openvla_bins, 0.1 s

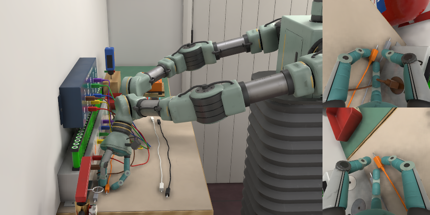R -159 40 1570, -25 47 85, 28 87 -40, 27, tips 0 -21 147, 19 11 147, -18 11 147. L -158 218 1118, -23 92 -31, -26 -36 -89, 28, tips 0 22 147, 19 -11 147, -19 -11 147. Base. Camera 635, 0 -93 -37

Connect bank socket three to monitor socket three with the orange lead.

128 127 130 128 129 128 47 128 129 128 127 127 128 129 128 128 128 129 127 128 128 128 48 128 128 128 126 129 128 129 129 128 128 128 128
